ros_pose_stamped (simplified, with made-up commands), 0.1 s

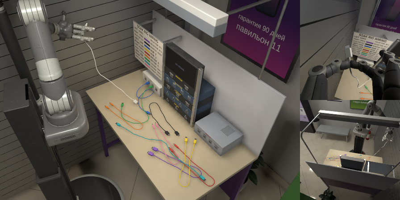R 279 554 517, 84 37 -40, 44 -89 9, 0, tips 0 -11 158, 30 94 176, 0 8 160, -30 95 176. Camera 146 -994 1338, 25 68 -69, 94 -35 0
pose: {position: {x: 0.2786, y: 0.5544, z: 0.5168}, orientation: {x: -0.809, y: -0.216, z: -0.540, w: 0.086}}
gripper: {position: 0.0000}
thumb: {thumb_x: 0.0000, thumb_y: -0.0108, thumb_z: 0.1578}
index: {index_x: 0.0303, index_y: 0.0942, index_z: 0.1761}
middle: {middle_x: 0.0000, middle_y: 0.0078, middle_z: 0.1597}
ring: {ring_x: -0.0303, ring_y: 0.0948, ring_z: 0.1759}

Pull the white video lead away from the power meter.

pose: {position: {x: 0.2738, y: 0.5536, z: 0.5339}, orientation: {x: -0.809, y: -0.215, z: -0.540, w: 0.085}}
gripper: {position: 0.0004}
thumb: {thumb_x: 0.0000, thumb_y: -0.0035, thumb_z: 0.1535}
index: {index_x: 0.0303, index_y: 0.0947, index_z: 0.1760}
middle: {middle_x: 0.0000, middle_y: -0.0046, middle_z: 0.1520}
ring: {ring_x: -0.0303, ring_y: 0.0957, ring_z: 0.1756}
